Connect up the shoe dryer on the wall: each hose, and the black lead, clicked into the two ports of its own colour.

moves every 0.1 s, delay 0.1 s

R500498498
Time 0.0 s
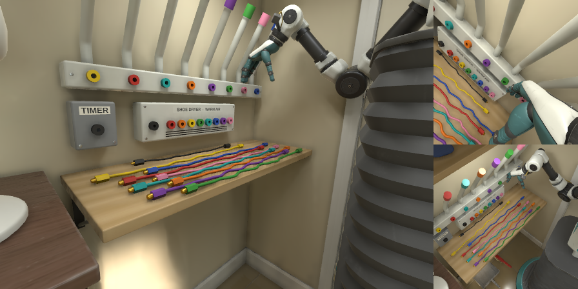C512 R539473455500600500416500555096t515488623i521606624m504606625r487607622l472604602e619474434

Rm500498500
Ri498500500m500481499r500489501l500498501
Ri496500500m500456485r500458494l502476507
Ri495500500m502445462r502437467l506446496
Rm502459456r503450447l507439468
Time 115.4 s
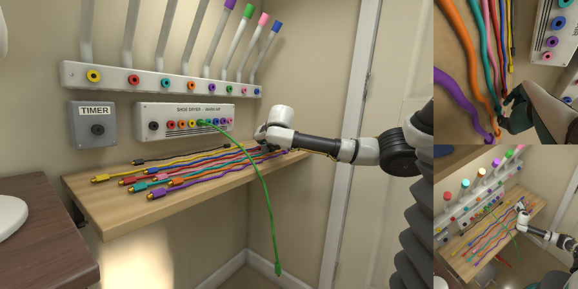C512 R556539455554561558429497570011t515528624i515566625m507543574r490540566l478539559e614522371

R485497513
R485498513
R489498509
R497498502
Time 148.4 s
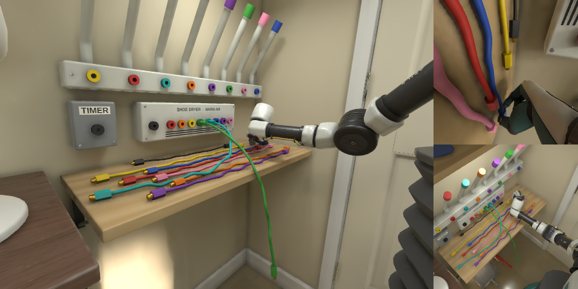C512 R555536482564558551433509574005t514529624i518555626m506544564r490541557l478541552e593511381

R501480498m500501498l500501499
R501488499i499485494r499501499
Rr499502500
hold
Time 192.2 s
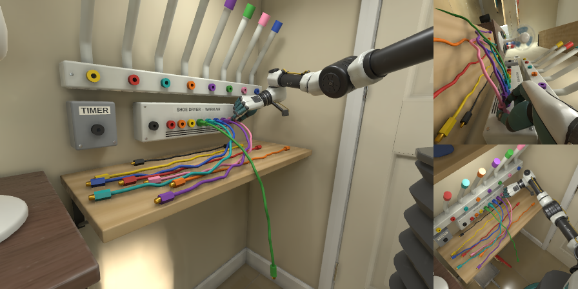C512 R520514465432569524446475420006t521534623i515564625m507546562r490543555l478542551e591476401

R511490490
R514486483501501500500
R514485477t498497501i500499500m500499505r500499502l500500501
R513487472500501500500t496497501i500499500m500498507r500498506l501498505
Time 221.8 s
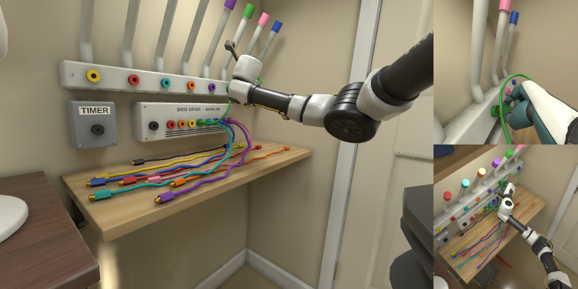C512 R517481462453539579572465560000t505539623i515563628m506545563r490543555l478542551e575498353

R500498497508495507500
R500496497505497504500
hold
R498496497
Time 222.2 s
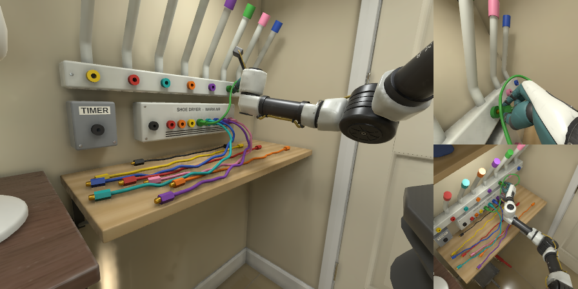C512 R518482461447527580572465560000t505539623i515562628m506545563r490543556l478542551e580498353

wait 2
Rt511513496i504476492
Rt511510498i504479494
R498495497t510509498i503481494
R497495497t511507499i503482495
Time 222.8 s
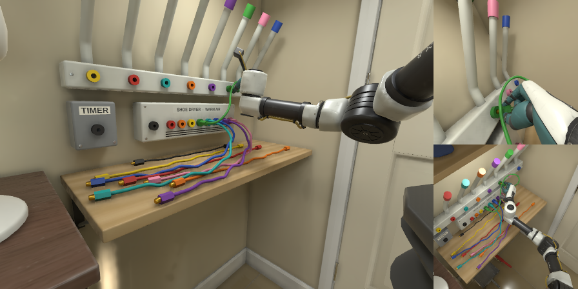C512 R518482461446527580572465560000t505539623i516562628m506545563r490543556l478542551e580498353

R497494496t510507499i502483495
Rt510506499m500499501r500500501l501499501
R497494496i502484496m500499502r500499502l501499502
Rt509506499m500499503
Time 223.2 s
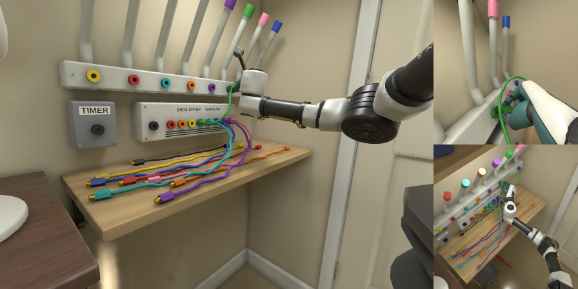C512 R518481461447527580572465560001t507538623i515563628m507545564r490542556l478541552e580498353

Ri502484496r500500502l500500502
Ri502484496m500500502r500500502
Rt504504499
R500500500m500500501l501499501
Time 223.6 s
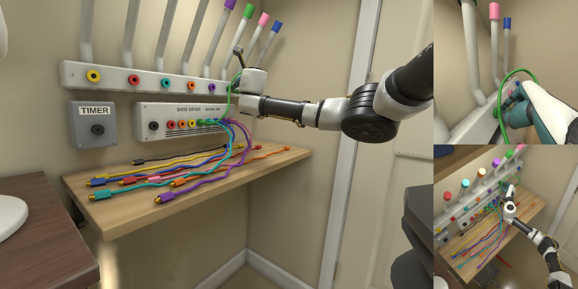C512 R517480460446527580571464560000t514541623i517552625m507544566r490542559l478541554e579498353

Rm500500501r500500501
hold
Ri501497499
hold
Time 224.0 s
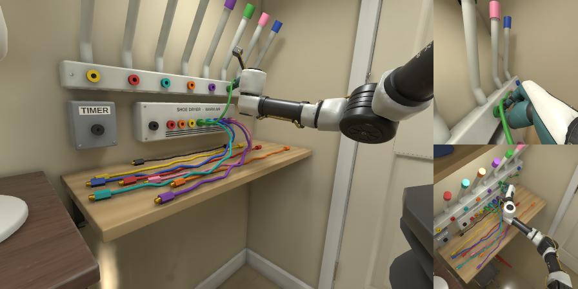C512 R517481461446527580571465560000t514540623i517551625m506544567r490542560l479540554e579498353

hold
Rm500500501
hold
Rt501502500
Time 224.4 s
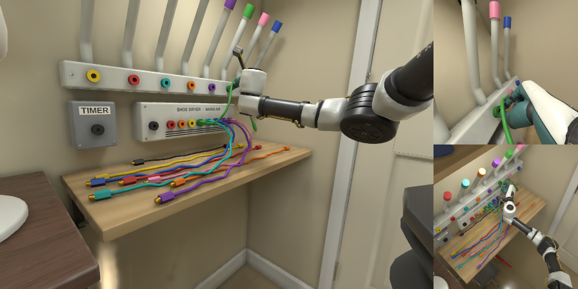C512 R517481461446527580571465560000t515540623i517551625m506544568r490542560l479540554e579498353

hold
hold
Rt501503499i500496499
hold
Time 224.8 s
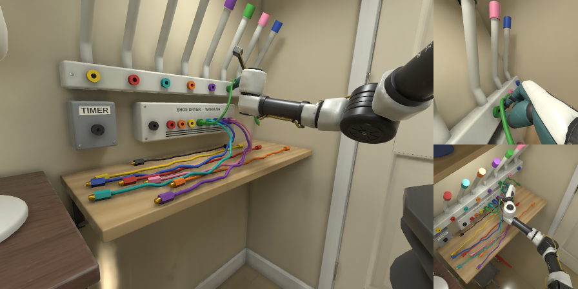C512 R517481461446527580571465560000t515540624i517552626m506544568r490542560l479540554e579498353

hold
hold
hold
hold
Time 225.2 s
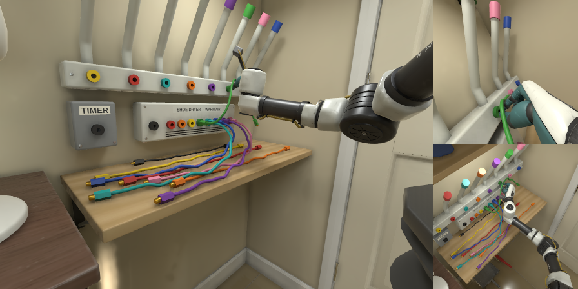C512 R517481461446527580571465560000t514540624i517551626m506544568r490542560l479540554e579498353

Rt501504499
hold
hold
hold
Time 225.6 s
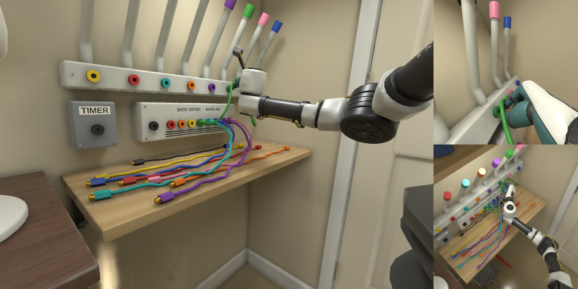C512 R517481461446527580571465560000t514540624i517551626m506544568r490542560l479540554e579498353

hold
hold
hold
hold
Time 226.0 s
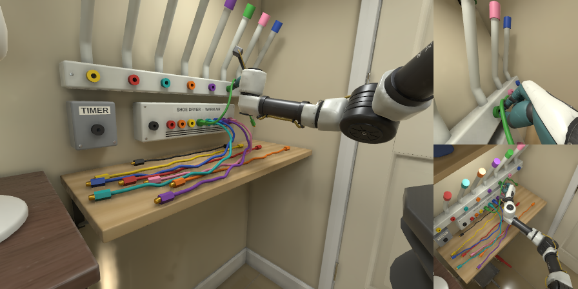C512 R517481461446527580571465560000t514540624i517551626m506544568r490542560l479540554e579498353

R504499497499502501500
R508501495499504502500
R513504494498508502500
R516506493498510503500
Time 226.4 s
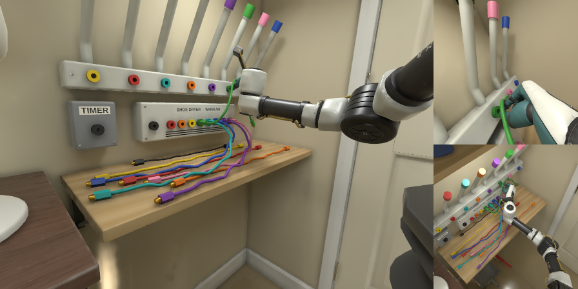C512 R519482460448527581574466559000t514540624i517551626m506544568r490542560l479540554e580499353

R517507493497511503500
R517509493498510503500
R517510493498510503500
R516512493498511503500
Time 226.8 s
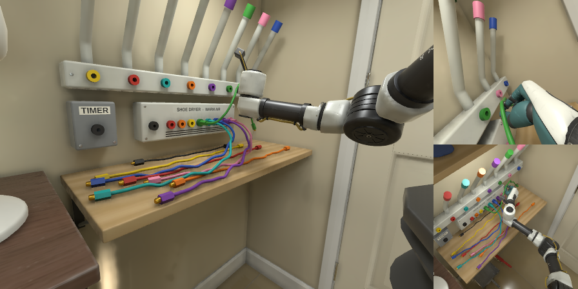C512 R526486458459528587583471548000t514540624i517551626m506544568r490542560l479540554e581500352

R515512494498511503500
R514513495498510503500
R514514495498510503500
R514515495498510503500
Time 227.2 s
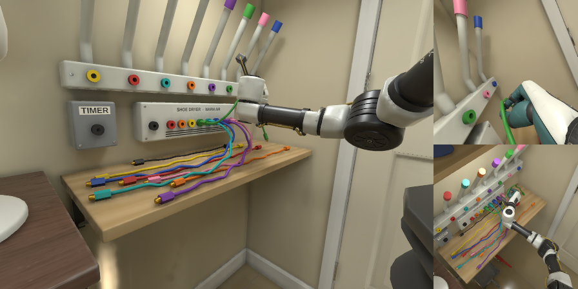C512 R531491457468528591589475539000t514540624i517551626m506544568r490542560l479540554e580502350

R513516495498510503500
R513516496499510503500
R511514496499509503500
R509510497499507502500
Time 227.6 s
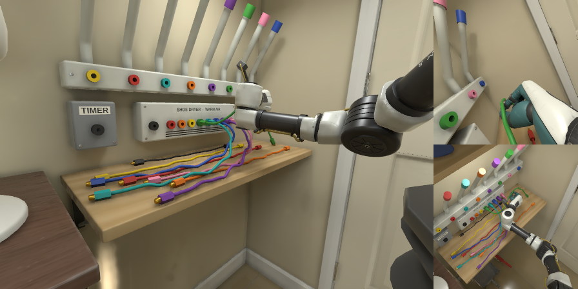C512 R537498455480529593594480526000t514540624i517551626m506544568r490542560l479540554e577505348

R505506497
hold
hold
hold
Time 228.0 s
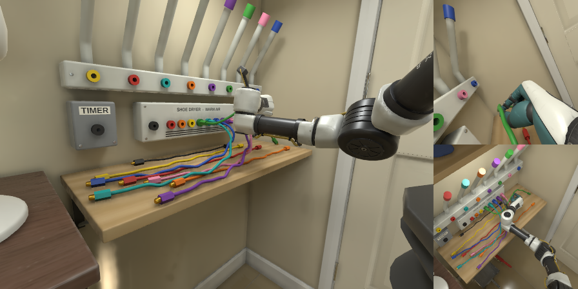C512 R538500455483530594595481524000t514540624i517551626m506544568r490542560l479540554e576506348

hold
R503501495500502500500
R505505491499504500500
R508511486498506499500
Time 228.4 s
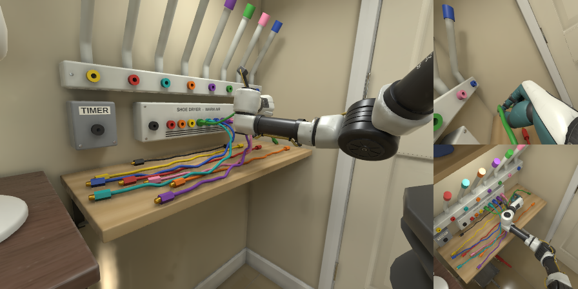C512 R539502453486531594596481521000t514540624i517551626m506544568r490542560l479540554e576506348

R509514483496507499500r500499501
R510516482495507499500
R508510487
R504503493
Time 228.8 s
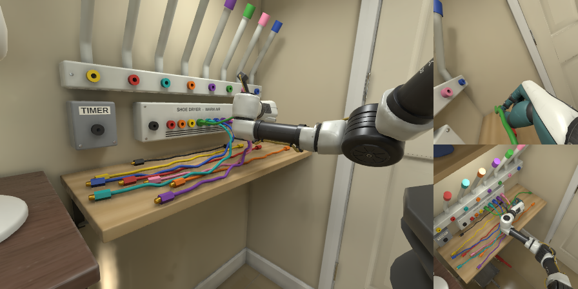C512 R542508448492535593597481515000t514540624i517551626m506544568r491541561l479540554e577509345

R502499498500501500500
hold
hold
R503502495498501500500
